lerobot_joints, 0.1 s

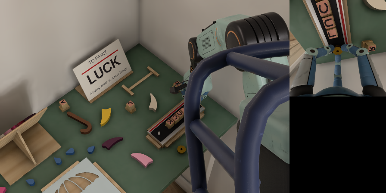R joints 24 37 102 5 35 13, 447 -209 48, 0 0 -100, 76 -66 0, 20, tips 0 -19 146, 16 9 146, -15 9 146. Torso joints 286. Camera -45 441 1152, 45 -39 -80, -65 -76 1
{"j1.pos": 24.2, "j2.pos": 36.5, "j3.pos": 101.8, "j4.pos": 5.2, "j5.pos": 35.2, "j6.pos": 12.6, "grip.pos": 14, "thumb_x.pos": 0.0, "thumb_y.pos": -18.6, "thumb_z.pos": 145.7, "index_x.pos": 16.3, "index_y.pos": 8.7, "index_z.pos": 145.9, "middle_x.pos": -15.2, "middle_y.pos": 9.0, "middle_z.pos": 145.9, "t1.pos": 286.2}

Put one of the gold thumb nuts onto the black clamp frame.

{"j1.pos": 24.3, "j2.pos": 36.4, "j3.pos": 102.1, "j4.pos": 6.0, "j5.pos": 34.8, "j6.pos": 40.4, "grip.pos": 4, "thumb_x.pos": 0.0, "thumb_y.pos": -7.6, "thumb_z.pos": 140.4, "index_x.pos": 4.9, "index_y.pos": 1.2, "index_z.pos": 139.8, "middle_x.pos": -4.8, "middle_y.pos": 0.4, "middle_z.pos": 139.9, "t1.pos": 286.2}
